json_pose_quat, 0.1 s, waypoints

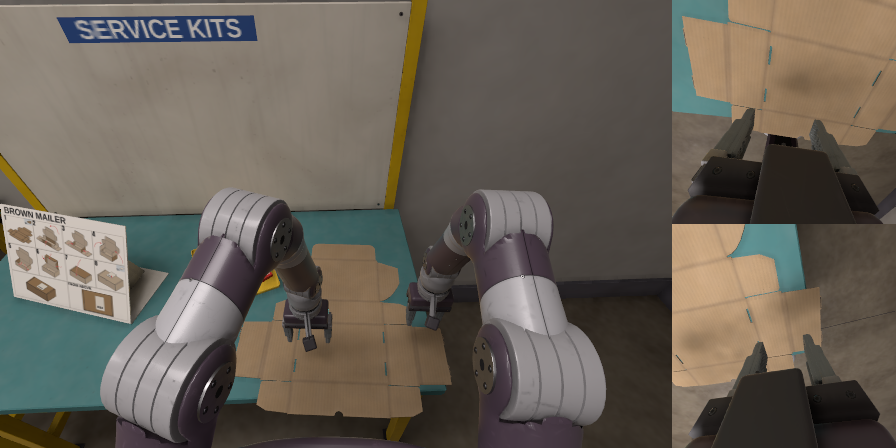R 450 -207 142, -1 0 -100, -2 -100 0, 53. L 401 73 145, -1 0 -100, -1 -100 0, 80. Base. Camera 22 2 891, 72 1 -70, 2 -100 0
{"right": {"position": [0.450, -0.207, 0.142], "rotation": [0.002, -1.000, 0.008, 0.004], "gripper": 0.053}, "left": {"position": [0.401, 0.073, 0.145], "rotation": [0.000, -1.000, 0.006, 0.005], "gripper": 0.080}, "base": [0.000, 0.000, 0.000]}

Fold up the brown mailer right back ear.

{"right": {"position": [0.501, -0.226, 0.092], "rotation": [0.003, -1.000, 0.009, 0.005], "gripper": 0.008}, "left": {"position": [0.421, 0.064, 0.075], "rotation": [0.001, -1.000, 0.006, 0.006]}}
